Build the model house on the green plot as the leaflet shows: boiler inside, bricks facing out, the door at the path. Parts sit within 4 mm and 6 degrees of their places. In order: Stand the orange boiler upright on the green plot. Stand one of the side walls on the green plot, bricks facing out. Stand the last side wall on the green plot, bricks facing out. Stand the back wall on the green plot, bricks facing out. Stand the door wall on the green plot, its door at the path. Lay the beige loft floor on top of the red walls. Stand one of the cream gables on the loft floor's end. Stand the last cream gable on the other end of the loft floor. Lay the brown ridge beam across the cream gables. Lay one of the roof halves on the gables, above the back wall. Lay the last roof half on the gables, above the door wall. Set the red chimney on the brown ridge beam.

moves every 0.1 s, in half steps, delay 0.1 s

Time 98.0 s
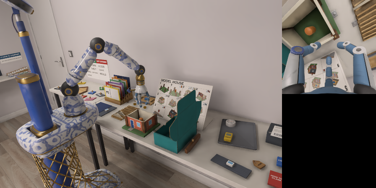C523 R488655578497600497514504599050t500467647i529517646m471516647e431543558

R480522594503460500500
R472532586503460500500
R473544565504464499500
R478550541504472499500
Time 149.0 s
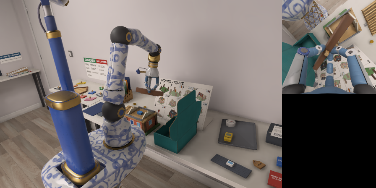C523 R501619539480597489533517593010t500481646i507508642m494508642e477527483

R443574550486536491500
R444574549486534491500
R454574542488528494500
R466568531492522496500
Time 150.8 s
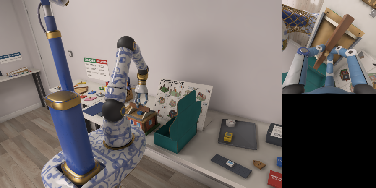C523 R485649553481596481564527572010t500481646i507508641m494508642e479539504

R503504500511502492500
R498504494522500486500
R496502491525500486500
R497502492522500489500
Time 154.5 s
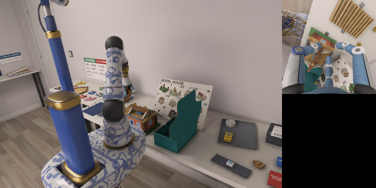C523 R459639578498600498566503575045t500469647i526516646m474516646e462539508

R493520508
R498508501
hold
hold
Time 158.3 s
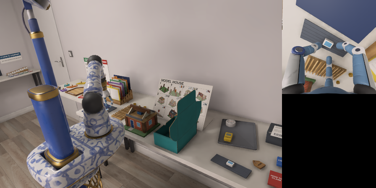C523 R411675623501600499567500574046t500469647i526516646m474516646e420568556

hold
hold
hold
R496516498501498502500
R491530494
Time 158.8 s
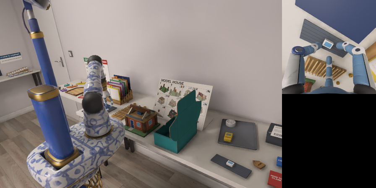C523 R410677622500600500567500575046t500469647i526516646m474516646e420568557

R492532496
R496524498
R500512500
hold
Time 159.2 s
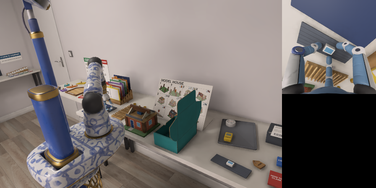C523 R409682622500600500566500575046t500469647i526516646m474516646e420571558

hold
Rt500503500i498499500m502498500
Rt500509500i494496500m507496500
Rt500512500i490494500m510494500
Rt500512500i490494500m510494500
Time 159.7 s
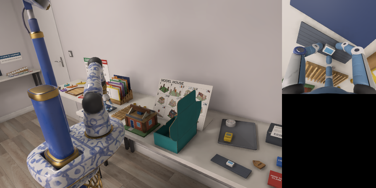C523 R409682622500600500566500575029t500478647i520512647m480512647e420571558

Rt500506500i494496500m504497500
Rt500504500i496497500m505497500
Rt500506497i493496496m508496496
Rt500511494i486492492m515492492
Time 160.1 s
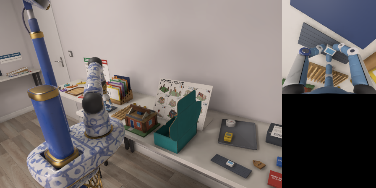C523 R409682622500600500566500575021t500483647i517510647m483509647e420571558

R500496500t500515492i480490488m520489488
R500480500
R500464500m519490489
R500462500i480491489m520491489
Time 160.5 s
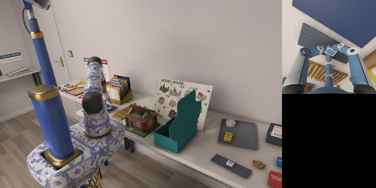C523 R409677622500600500566500575018t500485645i516509646m484508646e420569557

R500468500m520491488
R500482500498500501500
hold
hold
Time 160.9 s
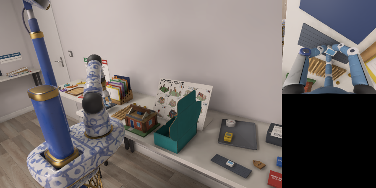C523 R409674622499600500566501575018t500485645i516509646m484508646e420567556

R509472498498508501500
R520442497495516504500m520492489
R547430490489528506500
R571432482485540506500
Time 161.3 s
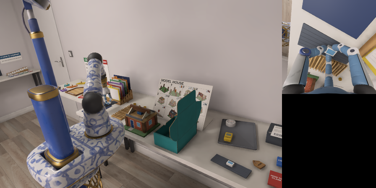C523 R414664621497600496575505566018t500485645i516509646m484508646e424562553

R588442474482546506500
R595454467482546506500t500511494i479492488m521493488
R597466460481544504500
R597472453478544504500
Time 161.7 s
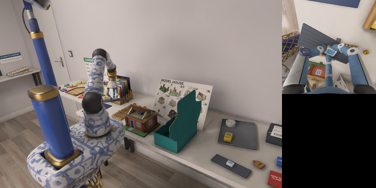C523 R434654613489598486592516537018t500486645i516509646m484508646e434557550

R595476450477544502500
R592478446477544500500
R591480442476544498500
R589482439476544498500
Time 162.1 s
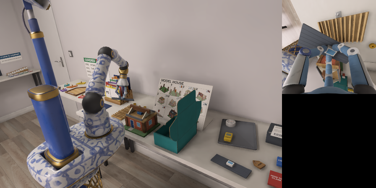C523 R454649601481595475598520501018t500486645i516509646m484509646e444555547

R589486436475542496500
R587486433474540495500
R583488431472540493500
R581488427472540493500t500510495i478493488m522493488
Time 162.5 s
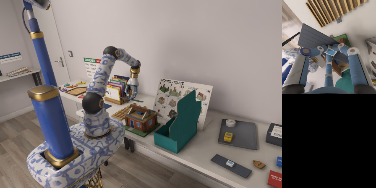C523 R472646586474590464593514467018t500486645i516509646m484509646e452555545

R578490424471540492500
R573494421471538492500
R561502425473532490500
R550508433477526492500
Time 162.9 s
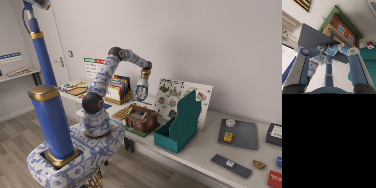C523 R487645568467583455581500441018t500486645i516509646m484509646e459557543

R531512455486514495500
R515514474
R503510488499500498500
Rt500509496m522494488
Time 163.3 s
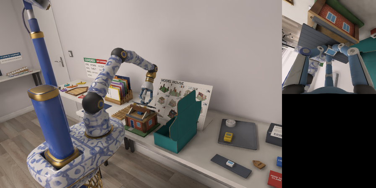C523 R492648561466581452576494436018t500486645i516509646m484509646e462558542

hold
hold
hold
R495506504499500498500
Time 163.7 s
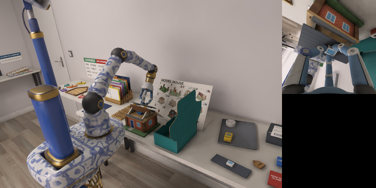C523 R491648561466581452576494436018t500486645i516509646m484509646e462558542

R492512506496500498500
R494516505
R498516501
R500514500
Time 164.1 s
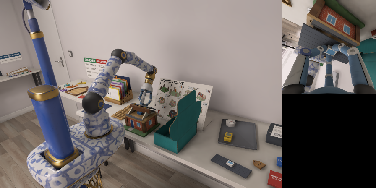C523 R490651562466580451576493436018t500486645i516509646m484509646e461560544

R498512501t500508496i478494488
R497506502
R495502504
R498502501504500502500
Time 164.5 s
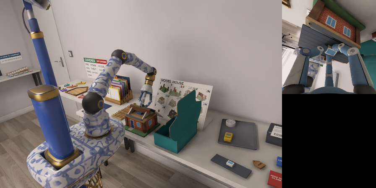C523 R490653563466580451576493436018t500486645i516510646m484509646e461561545

R502504499505500504500t500507497i477494488
R503506498i477493487m523494488
R503508498501500502500i477493487
Ri476493487
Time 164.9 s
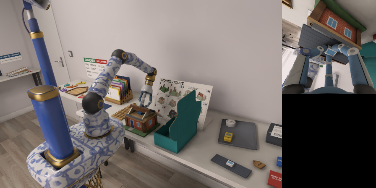C523 R490653562465581453577496436018t500486645i515510645m484509646e462561544

R504506499i477493487m524494487
hold
hold
R503498500
R503490498499500498500
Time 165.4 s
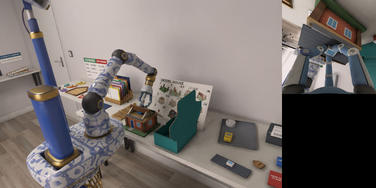C523 R490653562464581453577496436018t500486645i515510645m483509646e462561544

R505488496498500497500t500506497i478494488m525495487
R505490496496500495500
R503494498
hold
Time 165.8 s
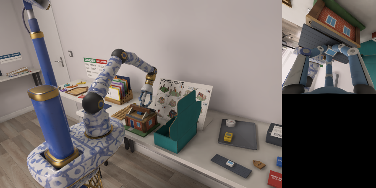C523 R491652562466581452576494436018t500486645i516510645m484510646e462560544

hold
Rt500505498
hold
R502502499498502501500
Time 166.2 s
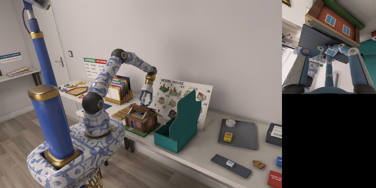C523 R491651562466581452576493436018t500486645i516510645m484510646e461560544

R502504499498504501500
R500506500
R497508500
R496506501
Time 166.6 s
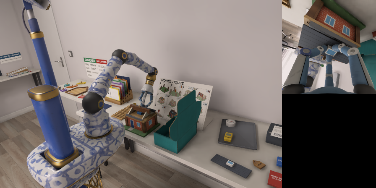C523 R491653562465580452575493434018t500486645i516510645m484510646e462561544

R497504502501500502500
R498502501502500503500
R502504499504500505500i477494488
R503506498504500505500
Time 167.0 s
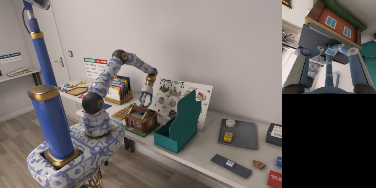C523 R490654562463580453575497434018t500486645i516510645m484510646e463562544

R503506498
hold
Ri477495488
hold
hold
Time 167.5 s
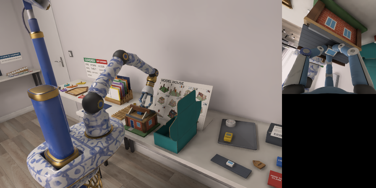C523 R490655561462580454575497434018t500486645i516510645m484510646e464562544

Rt500502499i488497495m513496494
Rt500499500i500499500m501500500
Ri501500500m499500500
Rt500498500i501501500m499501500
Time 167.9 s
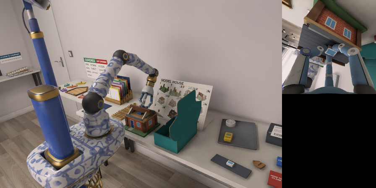C523 R491655561462580454575497434020t500485645i517510646m483510646e464562544

Rt500498500i501501500m499501500
Rt500497500i502502500m499502500
Rt500490501i507505500m494505500
Rt500490501i507504500m493504500
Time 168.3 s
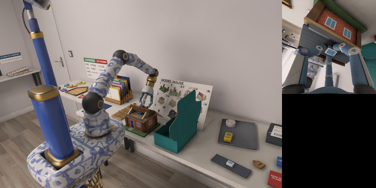C523 R491655561462580453575497434031t500478646i521513646m479513647e464562544

Rm495502500
Rt500494501i503501501m498500500
R504490505t500495500i504501501
R512472516i504501502
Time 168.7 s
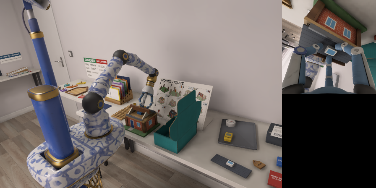C523 R491654562462580453575497434041t500472647i524515646m475514647e464562544

R512448509503500498500t500497500i503501501m498501500
R504428482506502495500
R494416455507502492500
R489418438508502491500m499501500
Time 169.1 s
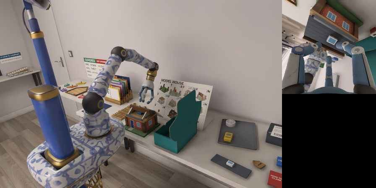C523 R492640559465583457575497434045t500469647i527515647m474515647e460551537

R486422431510502490500
R486424428510504490500
R485424426510504490500
R485426424510502490500
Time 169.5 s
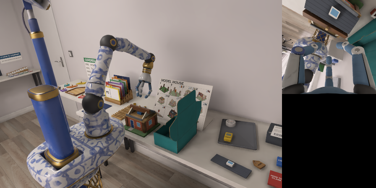C523 R488622542472590466573497431046t500469647i527515647m473516647e450533519

R485428424510502490500
R484428422510504490500
R484430422510504490500
R486430421510502490500
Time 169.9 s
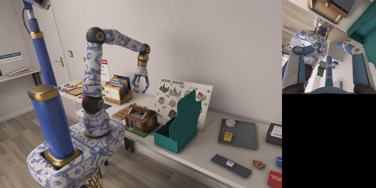C523 R485607525479594475571497429046t500469647i527515647m473516647e439523497

R487438422508502491500
R486452428507502492500
R489472446505502494500
R493496468
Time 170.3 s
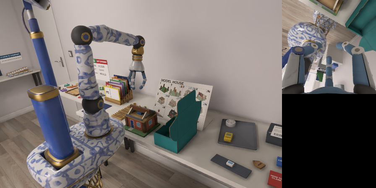C523 R482598512484597481570497428046t500469647i527515647m473516647e430520477

R499508486
R500506497
hold
hold
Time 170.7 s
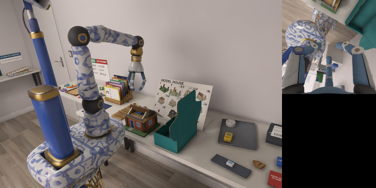C523 R482599511484597480570497428046t500469647i527515647m473516647e429520476

R500500500
B500499500
B499494500
B497488500
B496482500
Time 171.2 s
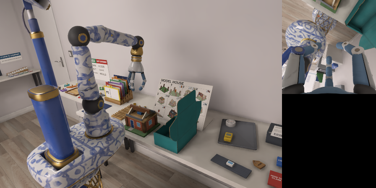C523 R483600509484597480570497428046t500469647i527515647m473516647e431520474

B495476500
B494470500
B492466500
B491462500
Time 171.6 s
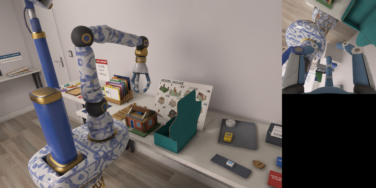C523 R492600497484597480570497428046t500469647i527515647m473516647e438520464

B491458500
B490454500
B489452500
B489451500
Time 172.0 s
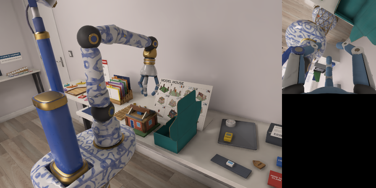C523 R503600482484597480570497428046t500469647i527515647m473516647e450520448

B489450500
B489450500
B489450499
B490452499
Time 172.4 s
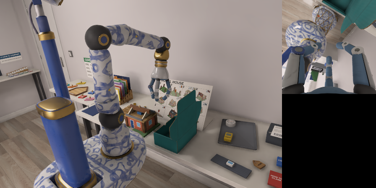C523 R516600464484597480570497428046t500469647i527515647m473516647e463520430

B490455500
B491458500
B492462500
B493466500
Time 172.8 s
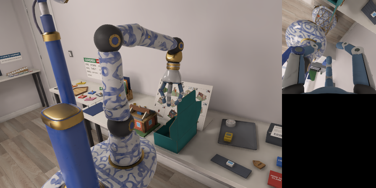C523 R527600449484597480569497428046t500469647i527515647m473516647e474520414

B493471500
B495477500
B496483500
B498488500
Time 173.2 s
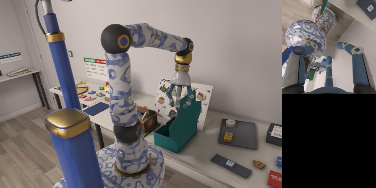C523 R534600440484597480569497428046t500469647i527515647m473516647e481520406

hold
hold
hold
hold
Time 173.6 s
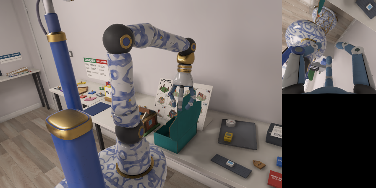C523 R534600440484597480569497428046t500469647i527515647m473516647e481520405

hold
hold
hold
R519518498502500499500
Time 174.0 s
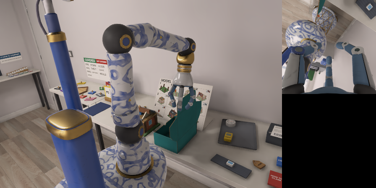C523 R534600439484597480569497428046t500469647i527515647m473516647e481520405

R539538499
R554558502503502498500
R561574502505502494500
R563580498507502492500
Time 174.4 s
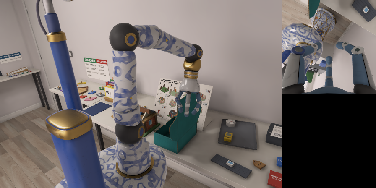C523 R545611440485597482569497427046t500469647i527515647m473516647e488521415

R563580498507502492500
R563580498507502492500
R563582501508500491500
R563582501508500491500
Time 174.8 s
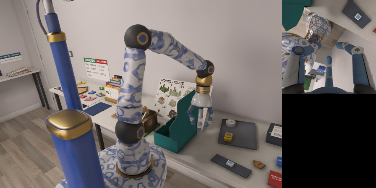C523 R559629439489599487568498426046t500469647i527515647m473516647e499525428

R563580498507502492500
R563580498507502492500
R563582501508502491500
R562582499508502491500
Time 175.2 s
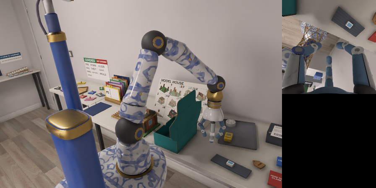C523 R574649439494600493566499425046t500469647i527515647m473516647e514533438

R563582501507500492500
R561584502508500494500
R560582500510502493500
R553574498507502492500
